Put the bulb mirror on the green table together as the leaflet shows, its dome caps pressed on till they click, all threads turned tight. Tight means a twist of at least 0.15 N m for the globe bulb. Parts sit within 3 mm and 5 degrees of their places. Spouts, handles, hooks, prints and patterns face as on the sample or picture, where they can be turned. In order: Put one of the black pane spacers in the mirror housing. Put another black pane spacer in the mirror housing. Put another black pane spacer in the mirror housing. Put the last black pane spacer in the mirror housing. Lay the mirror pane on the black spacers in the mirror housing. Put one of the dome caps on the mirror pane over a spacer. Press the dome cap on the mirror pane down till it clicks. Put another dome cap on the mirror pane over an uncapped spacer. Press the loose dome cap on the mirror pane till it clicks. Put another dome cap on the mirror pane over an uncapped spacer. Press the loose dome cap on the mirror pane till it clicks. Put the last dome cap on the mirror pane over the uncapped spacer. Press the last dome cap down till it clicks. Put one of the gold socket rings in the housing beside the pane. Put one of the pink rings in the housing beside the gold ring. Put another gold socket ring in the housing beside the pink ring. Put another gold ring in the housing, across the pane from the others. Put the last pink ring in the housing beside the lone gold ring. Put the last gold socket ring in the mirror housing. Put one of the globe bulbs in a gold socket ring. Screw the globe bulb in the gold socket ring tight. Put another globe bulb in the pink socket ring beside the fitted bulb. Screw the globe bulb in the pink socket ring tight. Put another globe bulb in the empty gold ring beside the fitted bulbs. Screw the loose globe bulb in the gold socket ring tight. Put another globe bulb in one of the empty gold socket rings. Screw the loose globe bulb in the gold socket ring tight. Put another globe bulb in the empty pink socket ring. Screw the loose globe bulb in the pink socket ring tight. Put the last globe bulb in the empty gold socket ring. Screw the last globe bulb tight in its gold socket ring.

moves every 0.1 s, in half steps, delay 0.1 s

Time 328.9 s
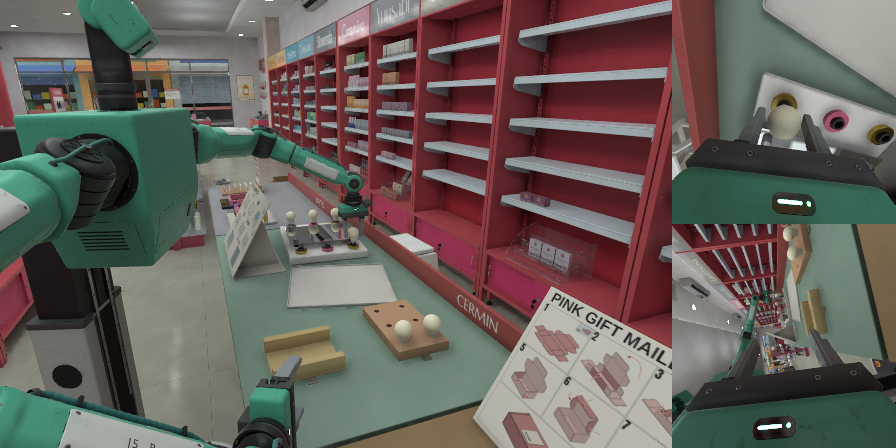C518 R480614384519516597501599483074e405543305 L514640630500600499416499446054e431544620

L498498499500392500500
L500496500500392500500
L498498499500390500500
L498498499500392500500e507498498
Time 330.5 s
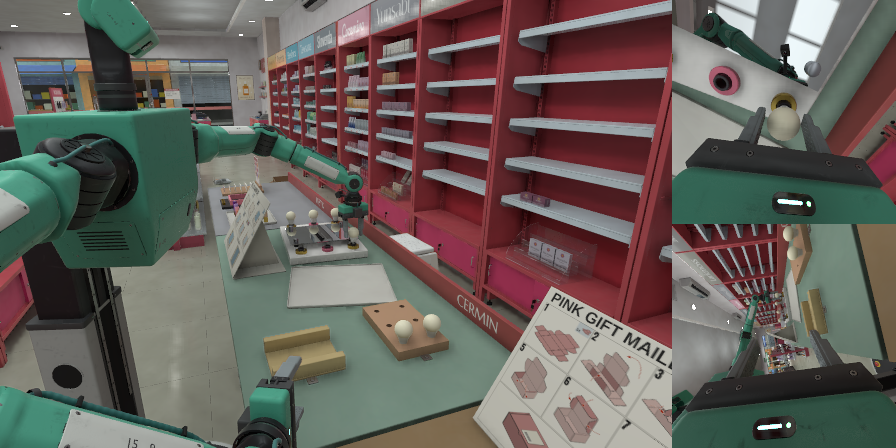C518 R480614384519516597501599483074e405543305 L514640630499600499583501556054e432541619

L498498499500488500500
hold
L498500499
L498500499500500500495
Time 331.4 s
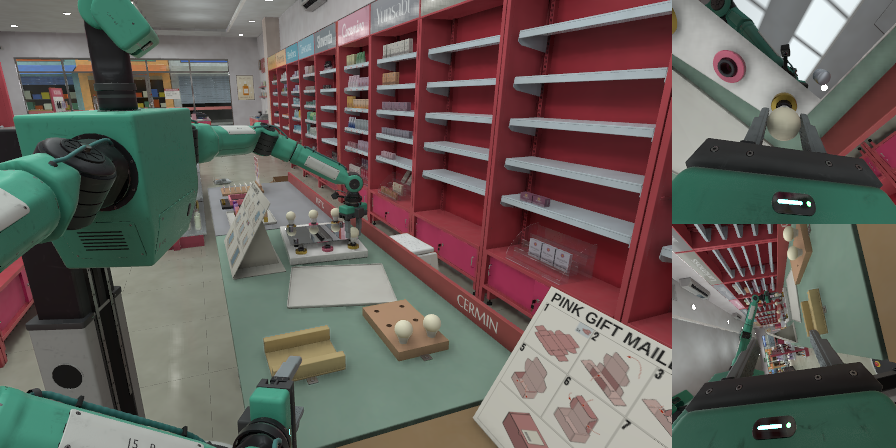C518 R480614384519516597501599483074e405543305 L514640630499600499577501564044e432541619

L498498499500552500500
L498498499501578498500
L498498499501598498500e502500499
L498498499501606498500
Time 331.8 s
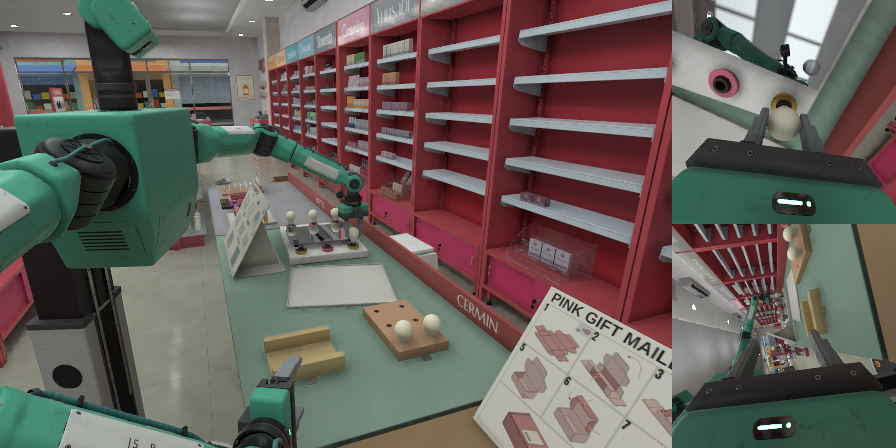C518 R480614384519516597501599483074e405543305 L514640630499600500597501524044e432542619

L498498499501608498500
L498498499499608498500e502502499
L498496499499608498500
L498496499499610498500
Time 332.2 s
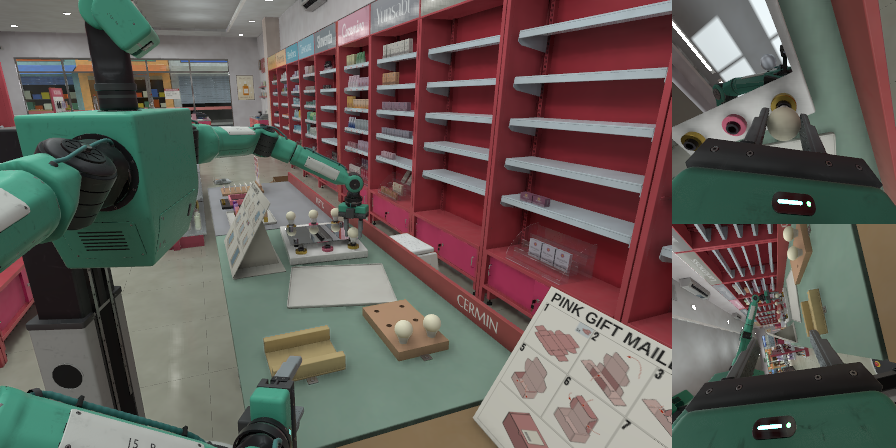C518 R480614384519516597501599483074e405543305 L514640630499600500584501446044e432542619

L496496499499610498500
L496496501499608498500e502504501
L496496501499608498500
L496496501498610499500
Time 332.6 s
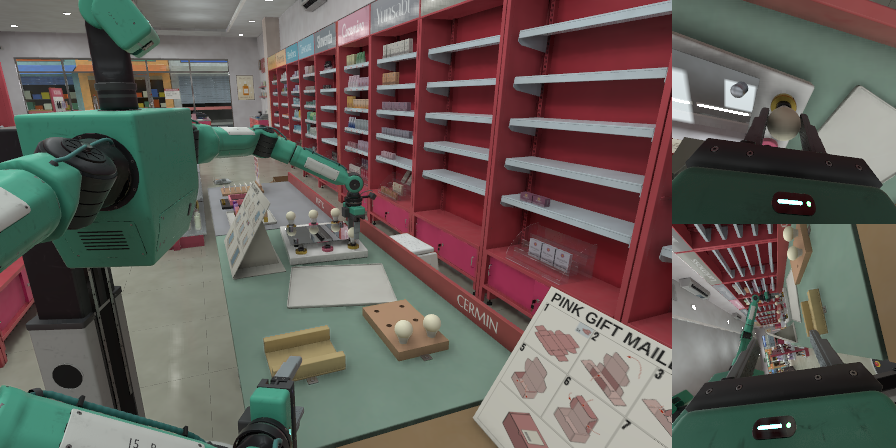C518 R480614384519516597501599483074e405543305 L514640630499600501518501402044e431543620

L496496501498608499500e507500498
L496496501498608499500
L496496501498608499500
L495496503498608499500
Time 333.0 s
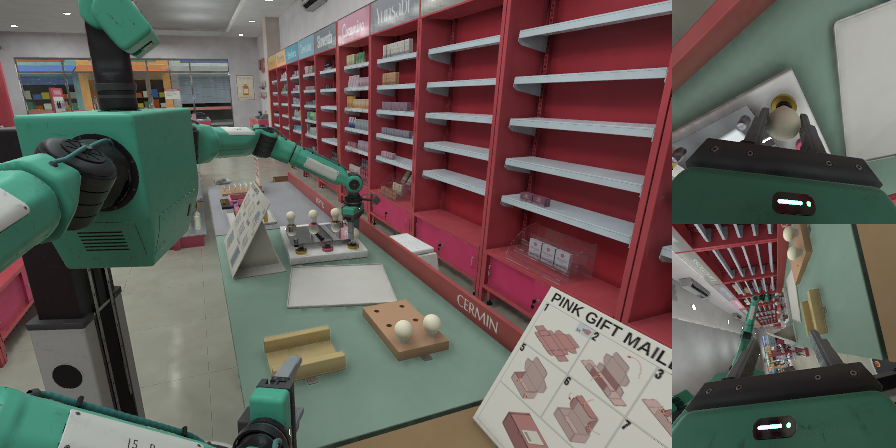C518 R480614384519516597501599483074e405543305 L514640630500600500432500426044e431544620

L495496503498608499500e507502498
L497494503500610500500
L497494503500608500500
L497494503500608500500
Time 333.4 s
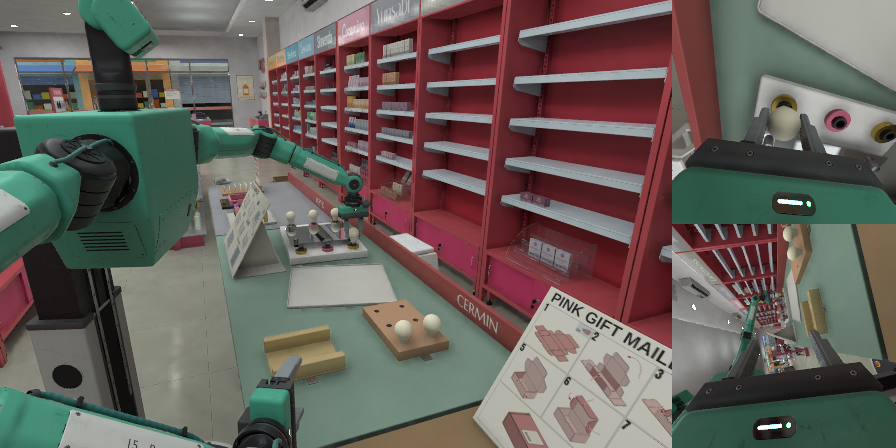C518 R480614384519516597501599483074e405543305 L514640629499600499401499489044e431545620

L497494503501608498500e507498498
L497494503501608498500
L499494504501606498500
L499494504501590498500
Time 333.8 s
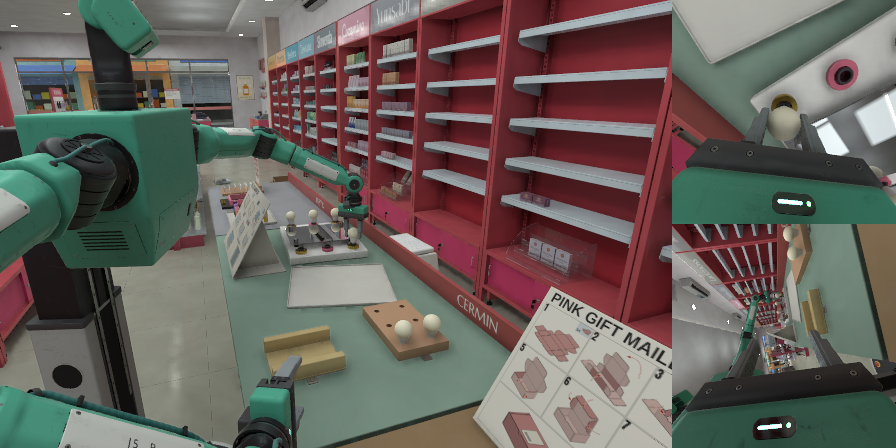C518 R480614384519516597501599483074e405543305 L514640629498600499424499565044e431545620

L499494504501566498500
L499494504501536498500
hold
hold
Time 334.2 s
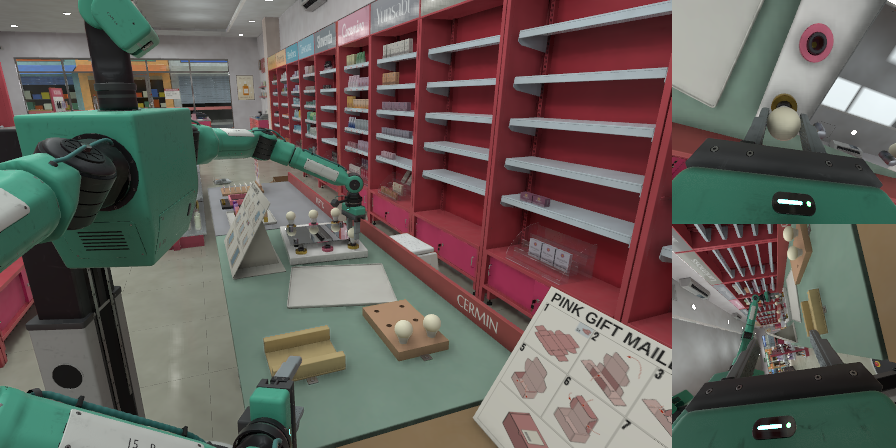C518 R480614384519516597501599483074e405543305 L514640630498600500456499590044e431546620

L499494502499498498510
hold
hold
L500498500500500500500
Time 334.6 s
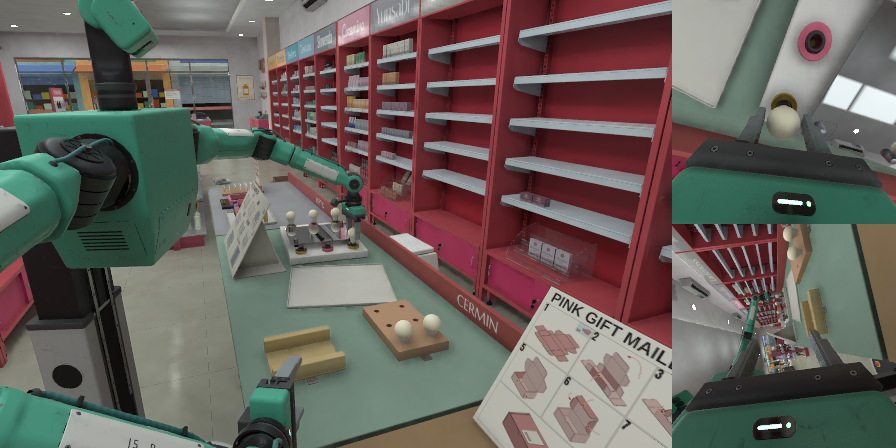C518 R480614384519516597501599483074e405543305 L514640630499600499456500590054e430545620

L500498500500496500500
L498498499500474500500e507494498
L496498499500448500500
L499496498500422500500
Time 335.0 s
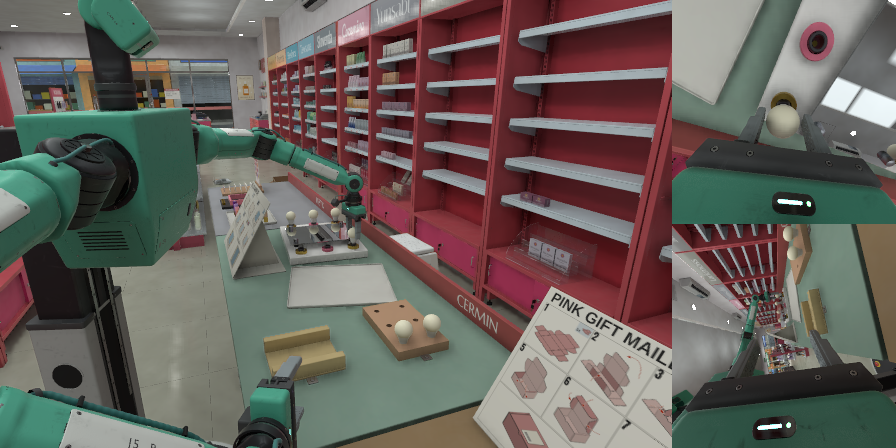C518 R480615384519516597501599483074e405543305 L514640630499600499444500583054e431545620

L498498499500402500500
L498498499500394500500e507496498
L498498499501392502500
L498498499501392502500
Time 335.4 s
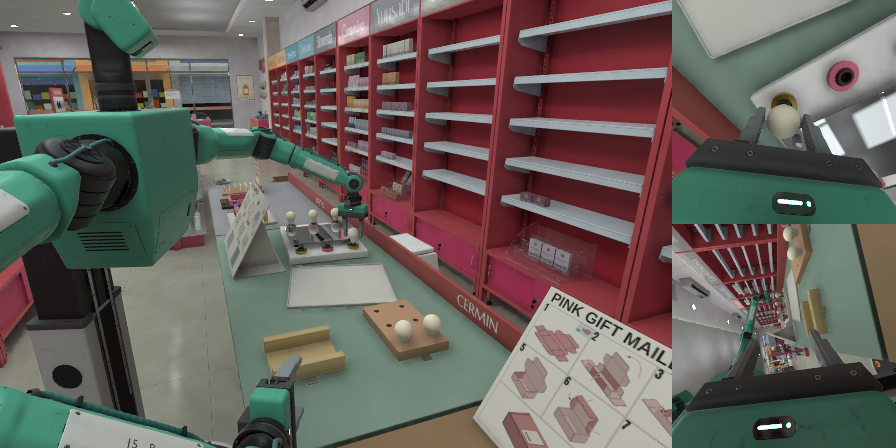C518 R480614384519516597501599483074e405543305 L514640630499600499403500525054e431544620

L498498499500390500500
L498498499500390500500e507496498
L498498499500392500500
L498496499500392500500
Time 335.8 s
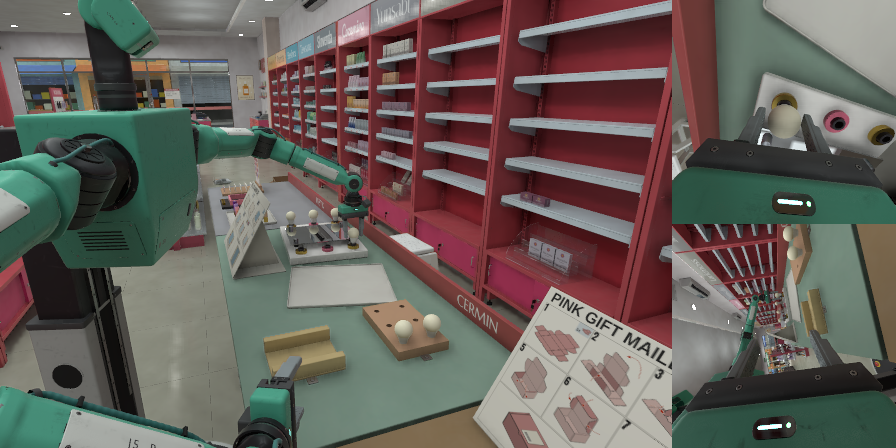C518 R480614384519516597501599483074e405543305 L514640630499600499416499446054e431544620

L498498501499392502500
L498498499499392502500e507494496
L498498499500392500500
L498498499500392500500
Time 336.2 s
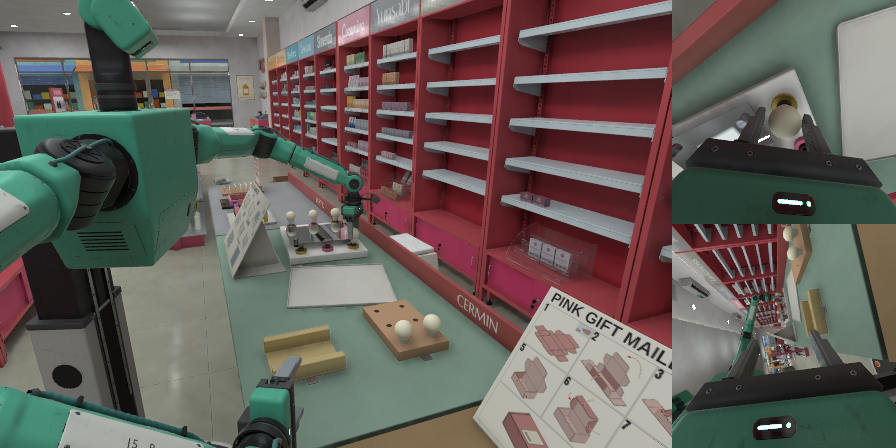C518 R480614384519516597501599483074e405543305 L514640630499600500482499402054e431543620

L498498499499390502500
L498498499499392502500e507496496
L498498499500392500500
L498496499500392500500
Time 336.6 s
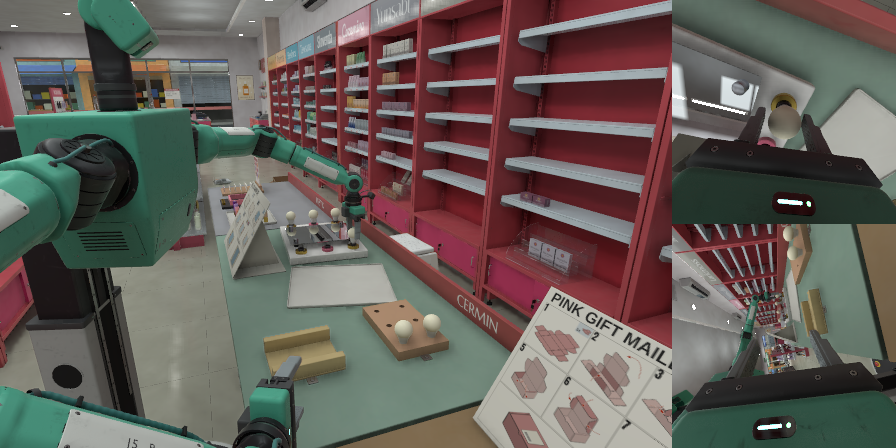C518 R480614384519516597501599483074e405543305 L514640630499600500559500419054e432543620

L496498499500392500500e507494498
L498498499502390501500
L500498500499390502500
L498498499499392502500
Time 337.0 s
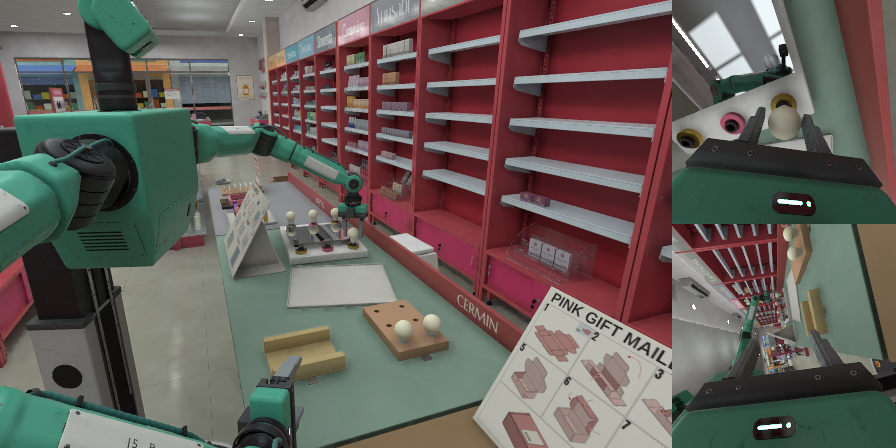C518 R480614384519516597501599483074e405543305 L514640630499600500599501489054e432542619

L496498501500396500500e502496499
L498498499500412500500
L498498499500434500495
L498500499500464500500
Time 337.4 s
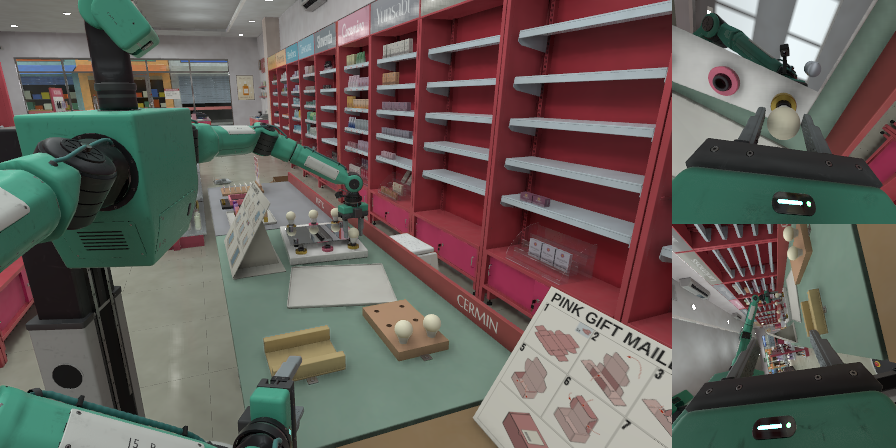C518 R480614384519516597501599483074e405543305 L514640630499600499583501556054e433542619

L498502501500488500500
hold
hold
L498498499500500500495
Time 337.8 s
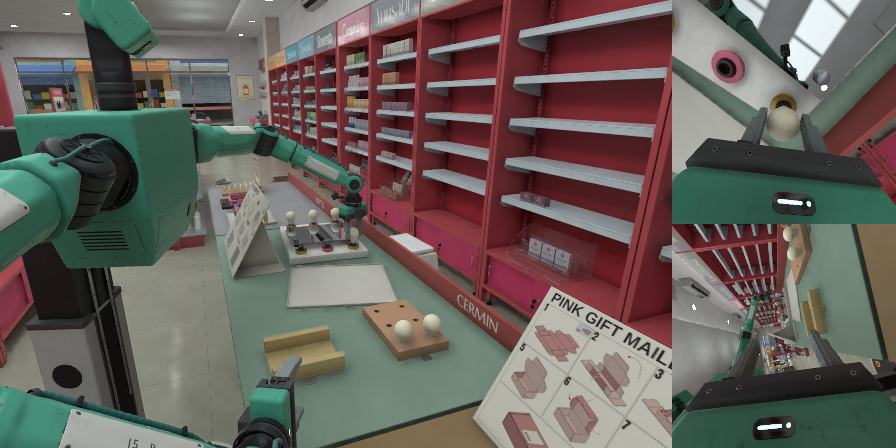C518 R480614384519516597501599483074e405543305 L514640630499600500576501565049e433542619

hold
L498498499500500500495
hold
L500498500500506500500
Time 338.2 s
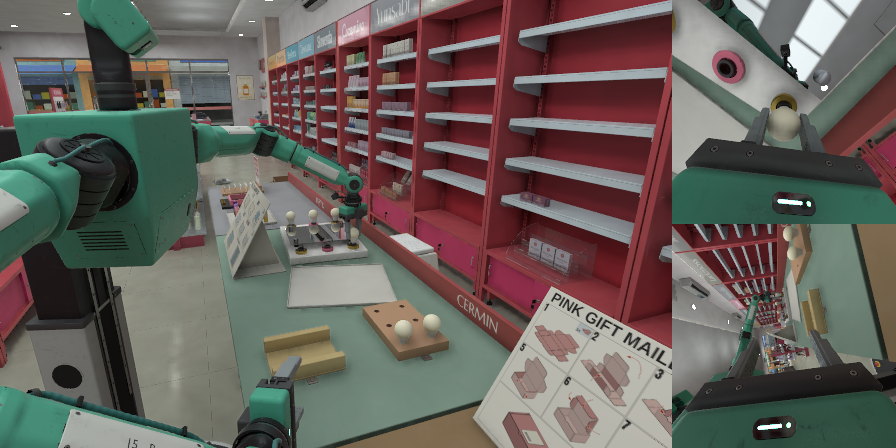C518 R480614384519516597501599483074e405543305 L514640630499600500576501565043e433542619

L500498500501526498500
L500498500501550498495
L498498499501578498500e504500499
L498498499501598498500
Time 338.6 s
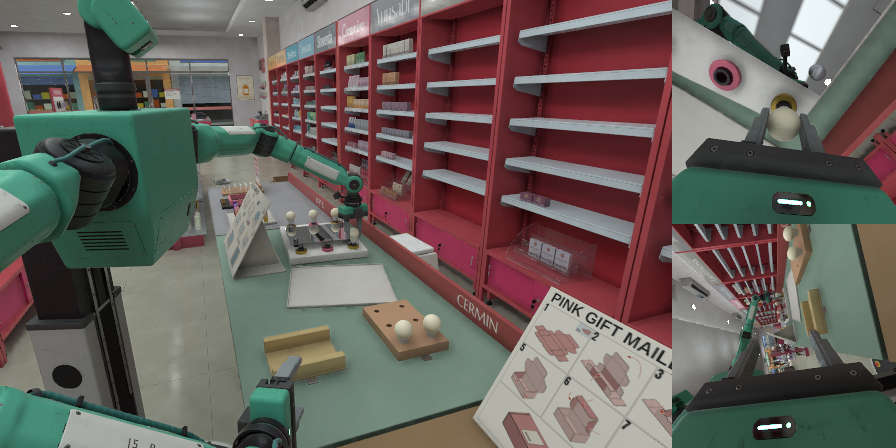C518 R480614384519516597501599483074e405543305 L514640630499600500591501542043e433542619

L498496499501608498500
L498496499499608498500e504504499
L498496499499608498500
L496496499499610498500
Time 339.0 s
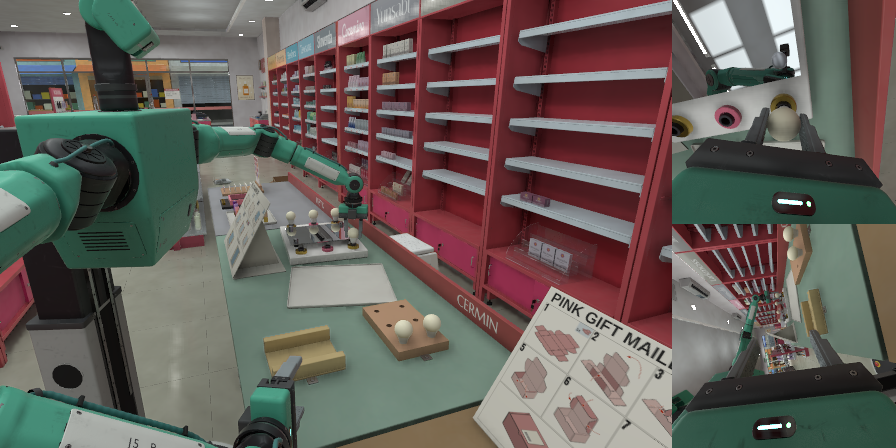C518 R480614384519516597501599483074e405543305 L514641630499600500593501464043e433543619

L496496499499610498500e500502500
L496496499499608498500
L496496499499608498500
L496496499499608498500
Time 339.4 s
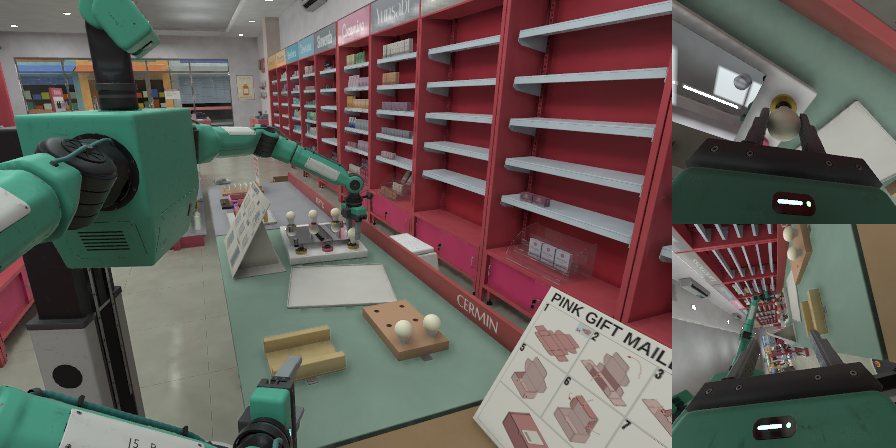C518 R480614384519516597501599483074e405543305 L514641630499600500528501404043e432543619

L496496501498608499500e501498498
L496496501498608499500
L496496501498610499500
L495494503498608499500
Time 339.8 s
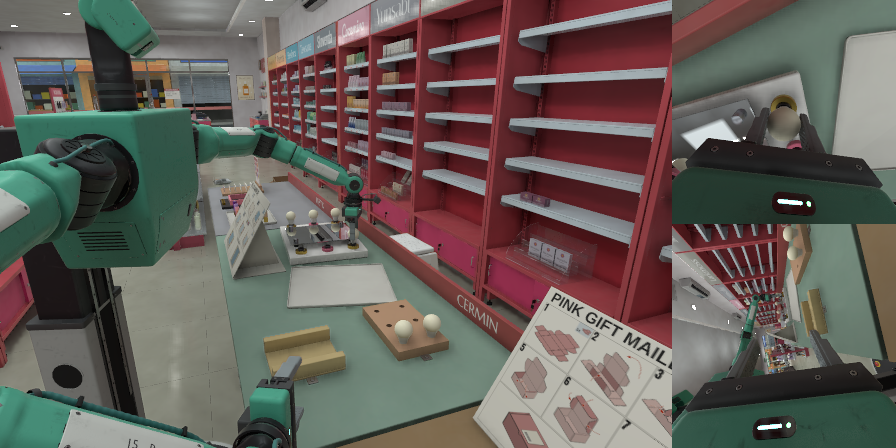C518 R480614384519516597501599483074e405543305 L514641630499600500458500409043e432544620

L495494503498608499500e502500499
L495494503498608499500
L496494505500608500500
L496494505500608500500
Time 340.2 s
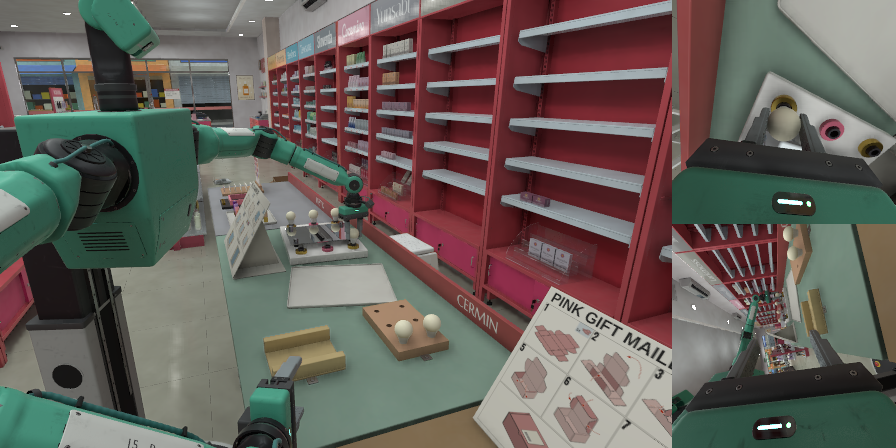C518 R480614384519516597501599483074e405543305 L514641629499600499405499469043e431545620

L496494505501608498500e502500499
L496494505501610498500
L498494506501608498500
L499494504501604498500e502500499
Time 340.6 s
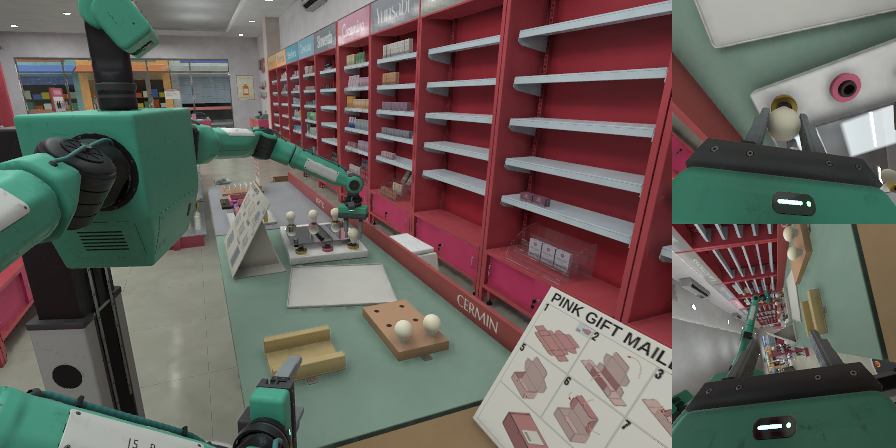C518 R480614384519516597501599483074e405543305 L514641629498600500418499557043e431545620

L499494504499588498500
L501494504499566498500
L501492504499536498500
hold
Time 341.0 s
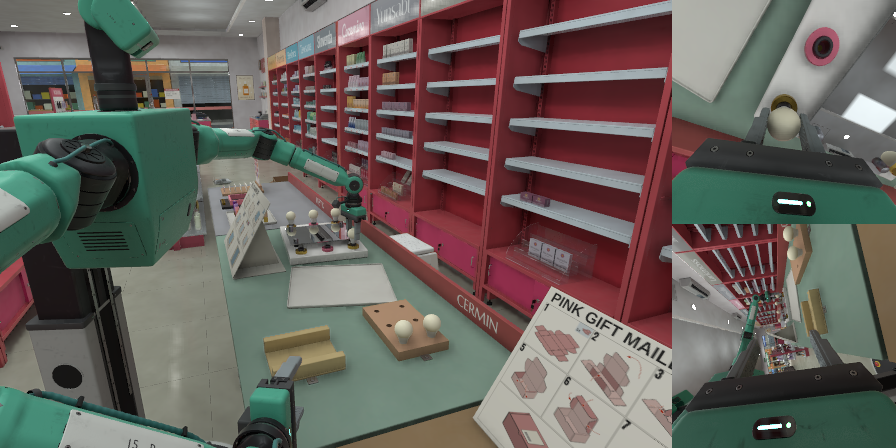C518 R480614384519516597501599483074e405543305 L514641630498600500455499589043e431546620

hold
L501492502499500498511
hold
L499494502
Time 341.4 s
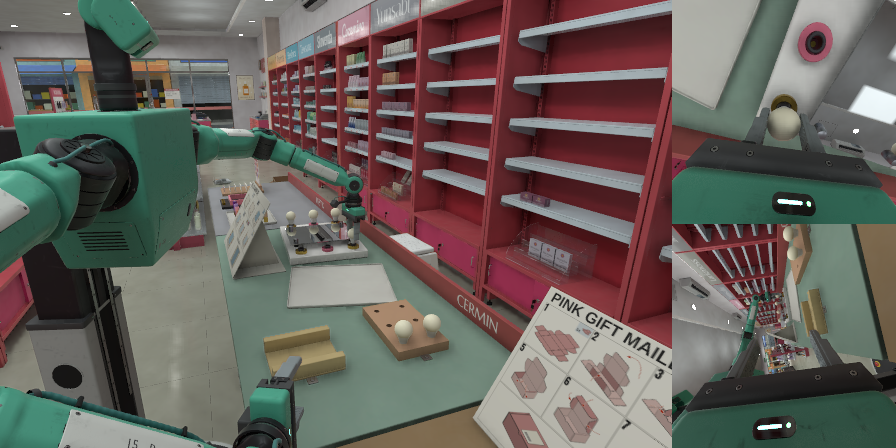C518 R480614384519516597501599483074e405543305 L514641630499600500456500590054e431545620

hold
L498498499500494500500
L498498499500474500500
L498498499500450500500
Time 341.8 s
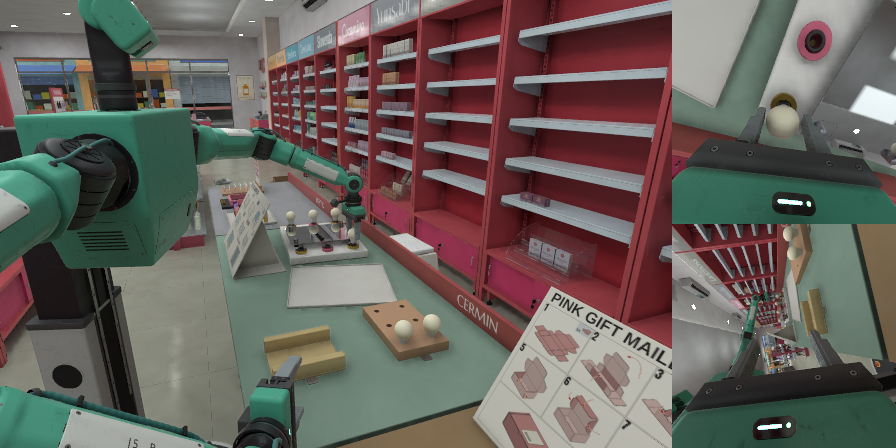C518 R480614384519516597501599483074e405543305 L514640630499600499452500588054e431546620

L498498499500422500500e507498498
L498498499500402500500
L499498498500394500500
L496498499499390502500e505496497
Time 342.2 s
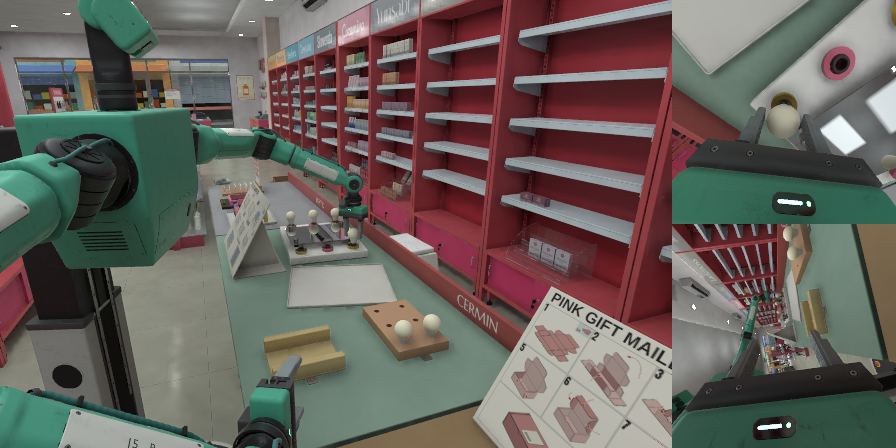C518 R480614384519516597501599483074e405543305 L514640630500600499410500544054e431545620

L498498499499392502500
L500498500501392502500
L498498499501392502500e509498497
L498498499500390500500
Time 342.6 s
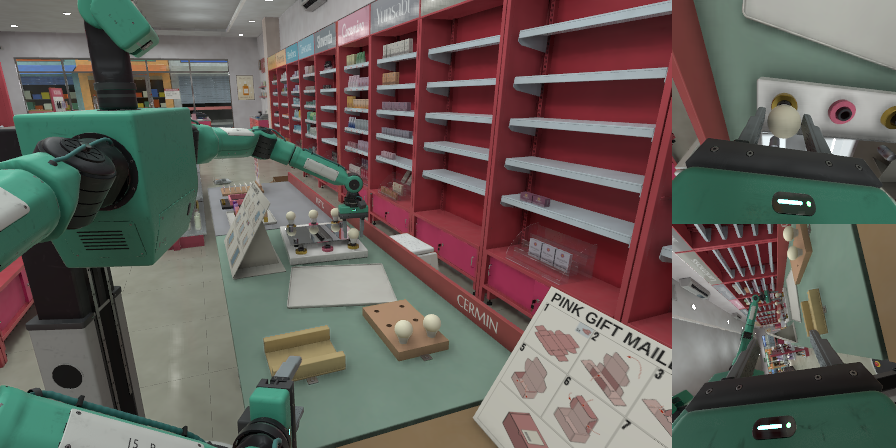C518 R480614384519516597501599483074e405543305 L514640630499600499411499455054e431544620

L498498499500392500500
L496498501500392500500e502496499
L498498501500392500500
L500496500499392502500
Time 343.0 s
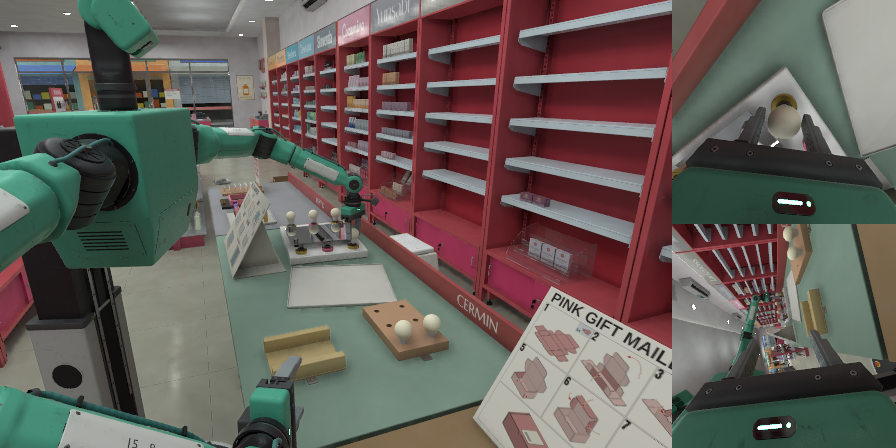C518 R480614384519516597501599483074e405543305 L514640630500600500462500407054e431544620

L498498499499392502500e509498497
L498498499500390500500
L498498499500392500500
L498498499500392500500e505496497
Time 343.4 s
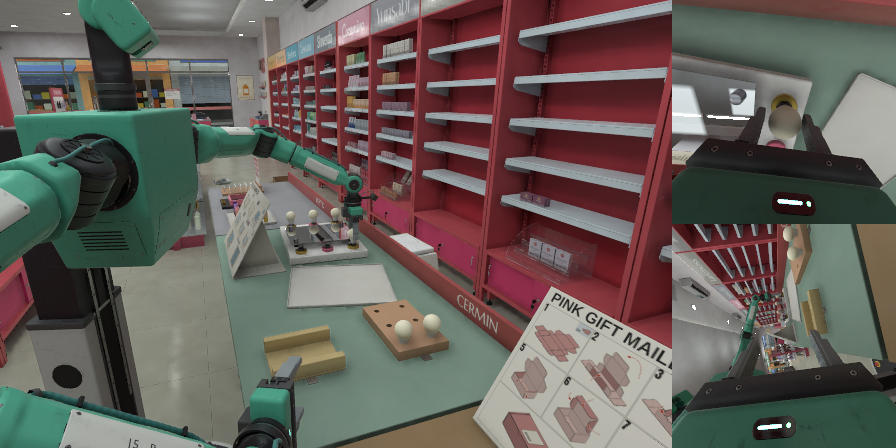C518 R480614384519516597501599483074e405543305 L514640630500600500542500409054e432543620

L498498499499392502500
L498496499499392502500
L496498499502390501500e507496498
L496498499502392501500
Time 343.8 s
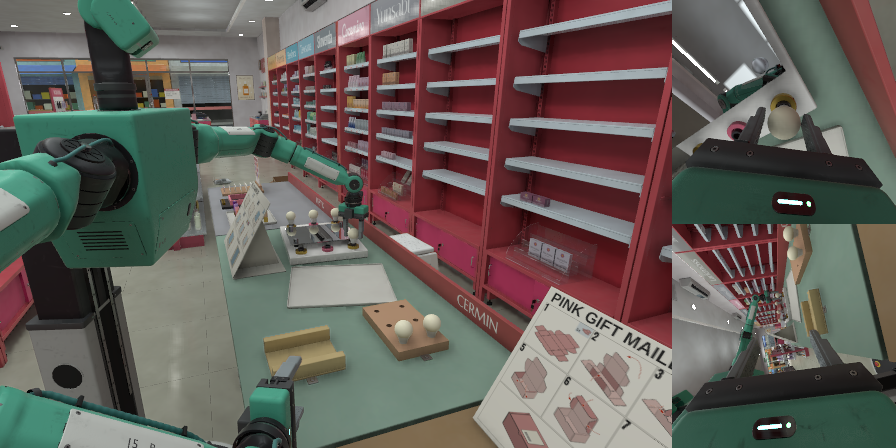C518 R480614384519516597501599483074e405543305 L514640630499600500595501468054e432542619

L498498499500392500500
L498498501500394500500
L498498501500412500500e505496497
L498498499500436500495
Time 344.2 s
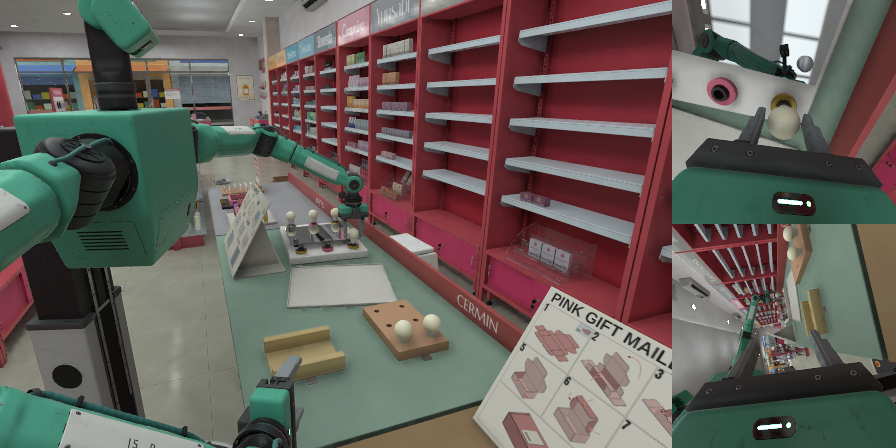C518 R480614384519516597501599483074e405543305 L514640630499600500589501545054e432542619

L498500499500464500500
L498502499
L498500499500498500500
hold
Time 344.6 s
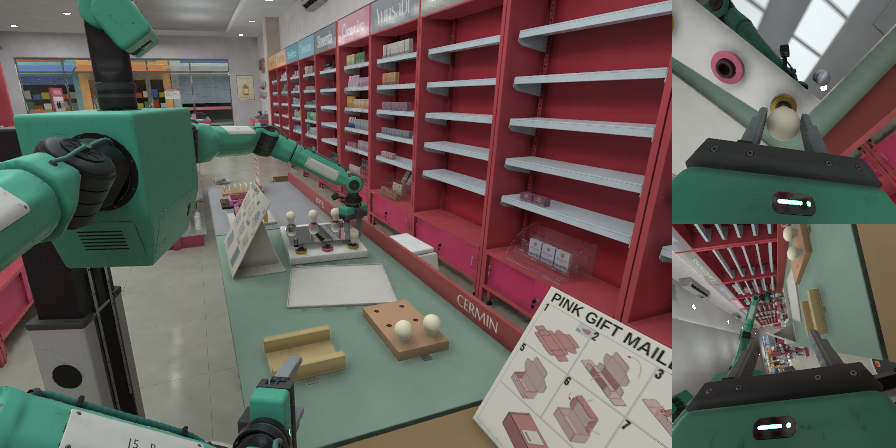C518 R480614384519516597501599483074e405543305 L514641630499600500576501564049e433542619

hold
L498498499500500500495
hold
L498498499500500500495
hold
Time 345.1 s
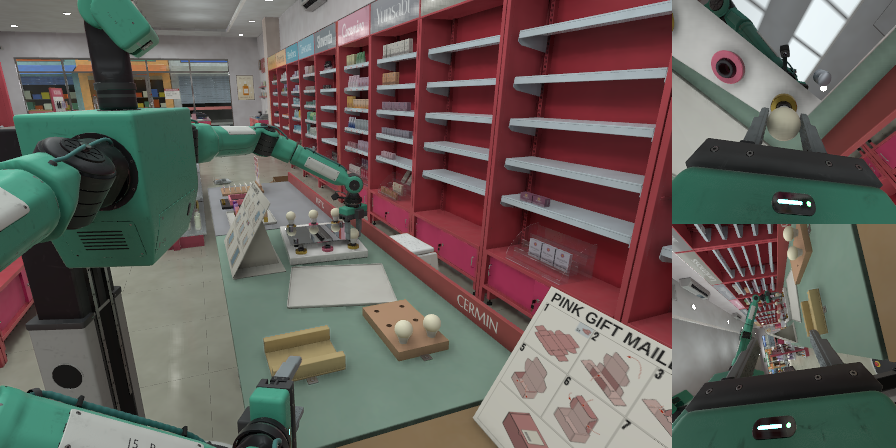C518 R480614384519516597501599483074e405543305 L514641630499600500576501565044e433542619

L498498499500506500495
L500498500500526500500
L498498499501550498500
L498498499499578498500e504500499
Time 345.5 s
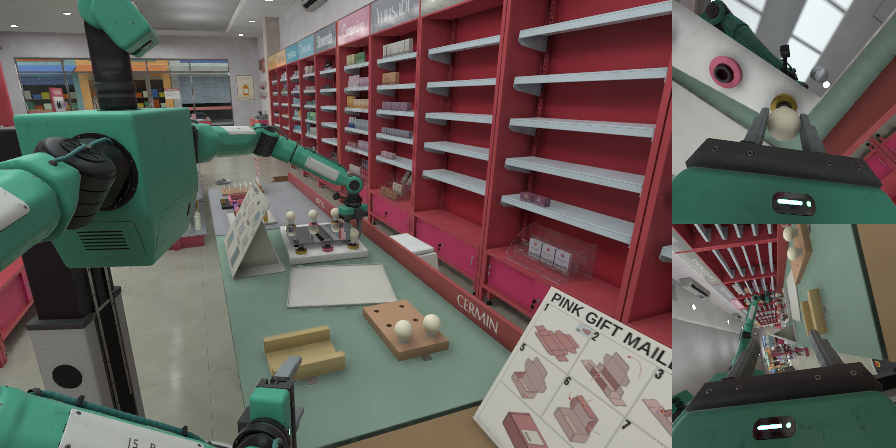C518 R480614384519516597501599483074e405543305 L514641630499600500587501549044e433542619

L498498499498598499500
L498498499501608498500
L498498499501608498500
L498498499499608498500e502500499
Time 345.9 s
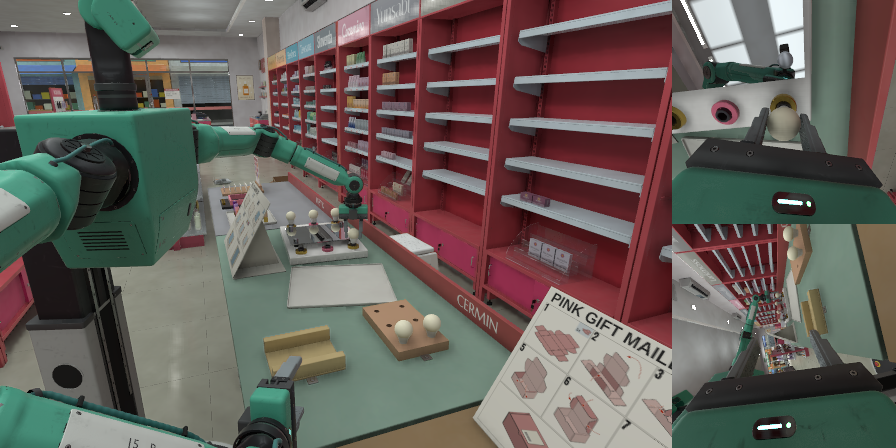C518 R480614384519516597501599483074e405543305 L514641630499600500596501474044e432543619

L496498499499608498500
L496498499499610498500
L496496499499610498500
L496496499499608498500e500504500
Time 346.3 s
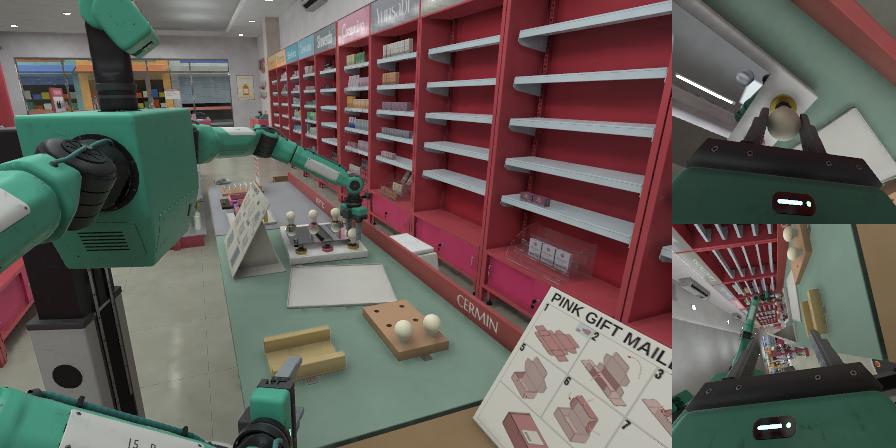C518 R480614384519516597501599483074e405543305 L514641630499600500546501411044e432544619

L496496501499608498500
L496496501498608499500
L496496501498608499500e501502498
L496496501498608499500
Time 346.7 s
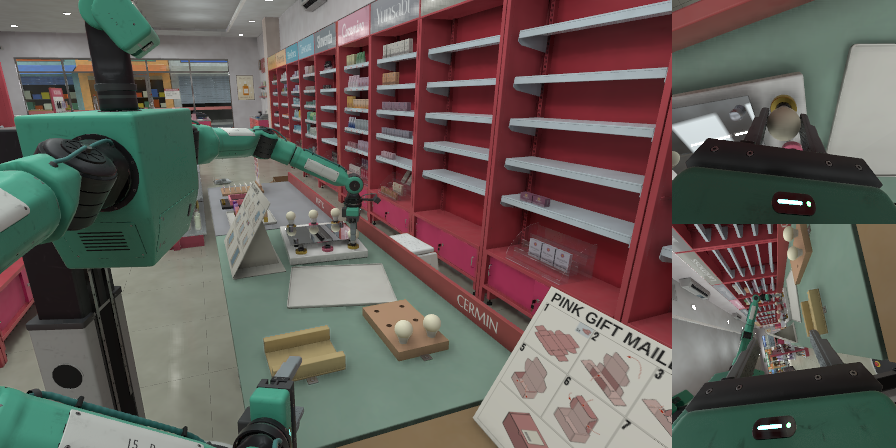C518 R480614384519516597501599483074e405543305 L514641630500600500458500409044e432544619

L495496503498608499500
L495496503498608499500e507500498
L495496503500608500500
L497496503500610500500
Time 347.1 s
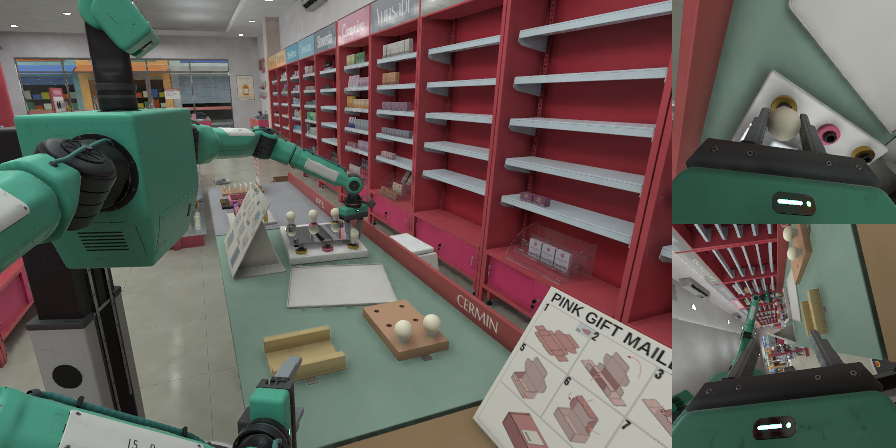C518 R480614384519516597501599483074e405543305 L514641629499600499409499459044e432544620

L497496503500608500500
L496494505501608498500e504502499
L496494505501608498500
L498494506501608498500
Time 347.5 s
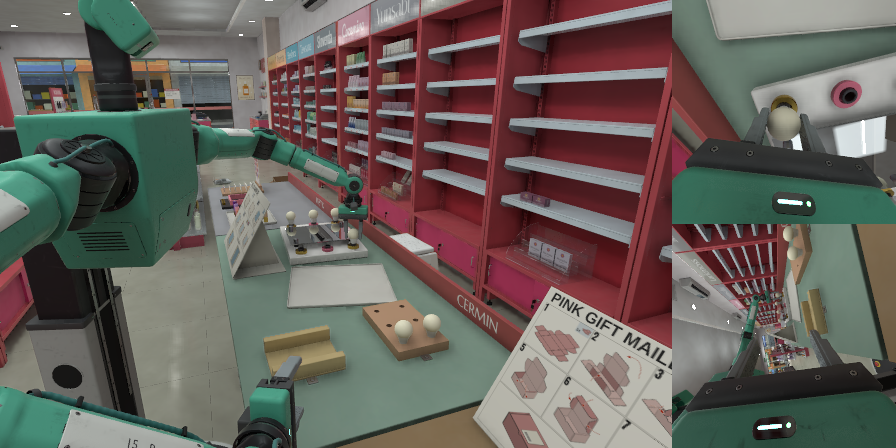C518 R480614384519516597501599483074e405543305 L514641629499600499408499539044e431545620

L499494504501606498500e507500498
L499494504499590498500
L499494504499568498500
L498494501501538498500
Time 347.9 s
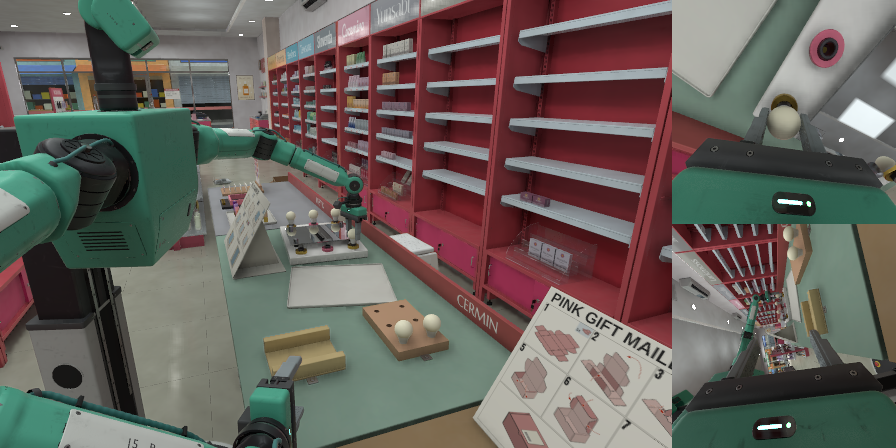C518 R480614384519516597501599483074e405543305 L514641630499600499451500587044e431546619

hold
L496496501500504500505
hold
hold
hold
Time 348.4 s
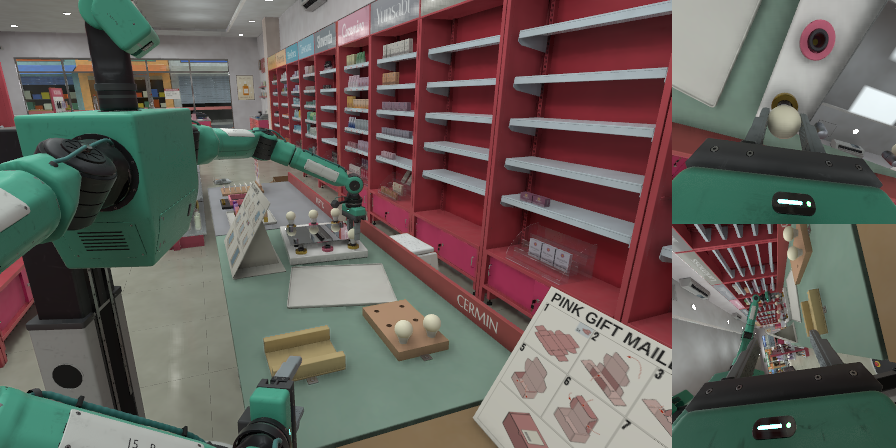C518 R480614384519516597501599483074e405543305 L514641630499600500455500589043e431546620

L496496501500502500517
hold
hold
hold
L500492500500498500500
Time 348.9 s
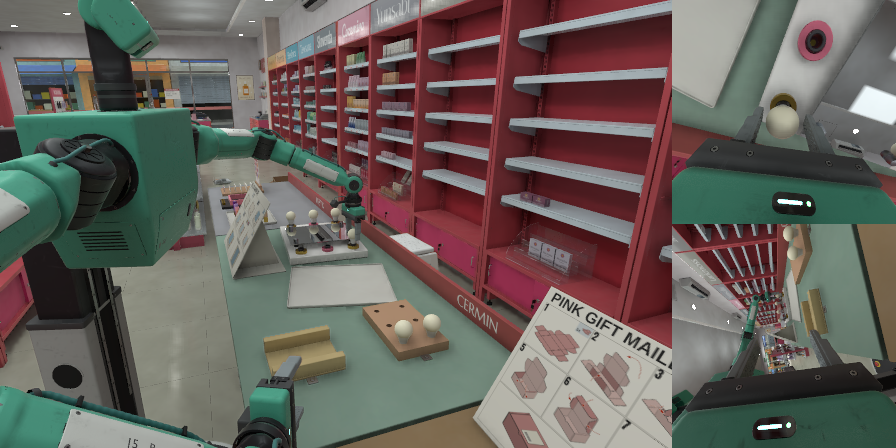C518 R480614384519516597501599483074e405543305 L514641630499600500455500590060e431545620

L500482500500490500500
L498466499500480500500
L496452499500472500500
L497448495500466500500
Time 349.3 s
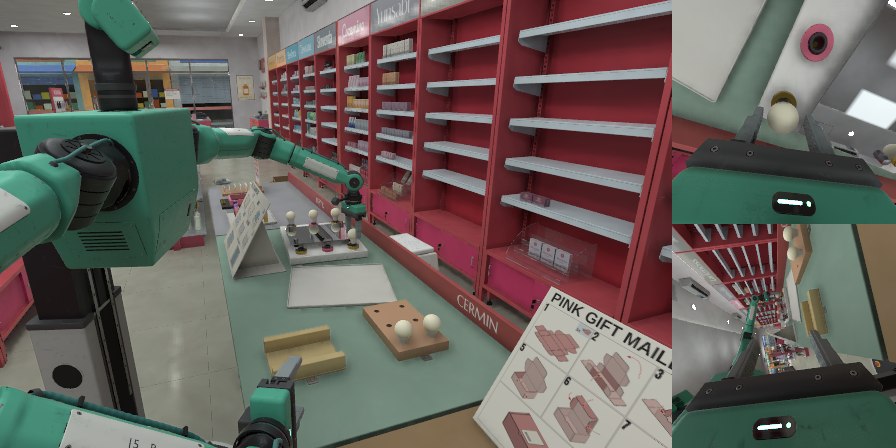C518 R480614384519516597501599483074e405543305 L514635630499600499444500583060e429543621

L499450491500464500500
L502458471500464500500
L506464445500464500500e504480499
L510474419500466500500
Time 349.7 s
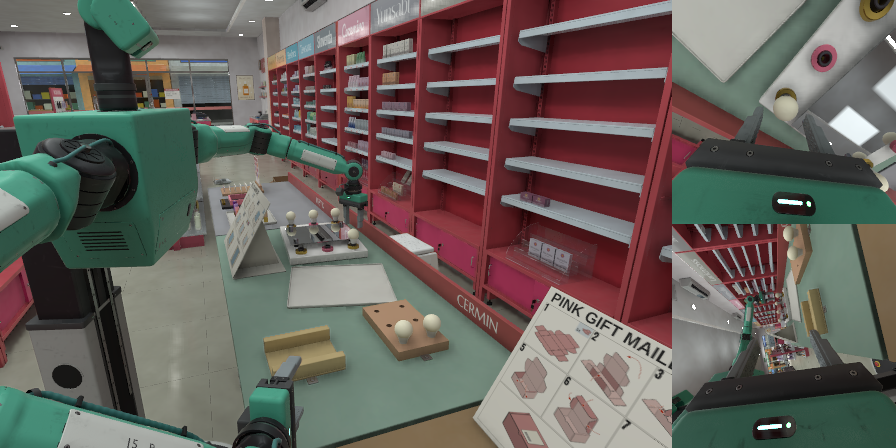C518 R480614384519516597501599483074e405543305 L515626625500600499426500567060e427540622

L511488401500468500500
L512498393499470502500
L515500390498472501500
L514500391498470499500e544498480
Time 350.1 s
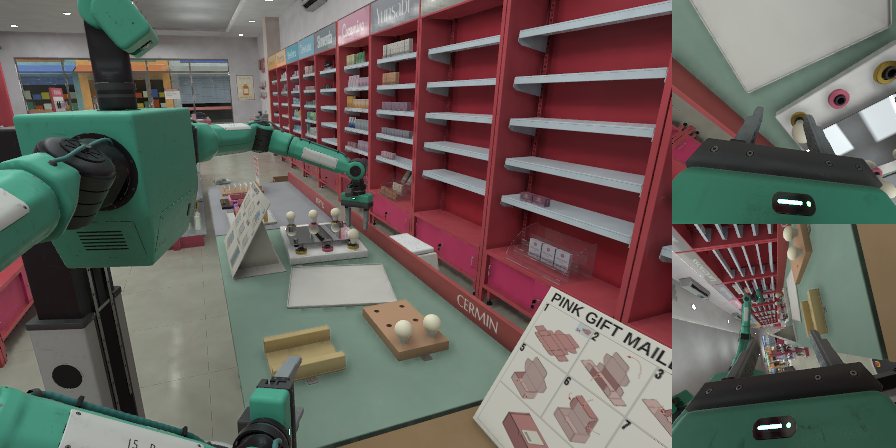C518 R480614384519516597501599483074e405543305 L518624604499600499412500547060e432539619

L512502391500470500500
L512500391500470500500
L512500391498470499500
L514500393498472499500e554502466
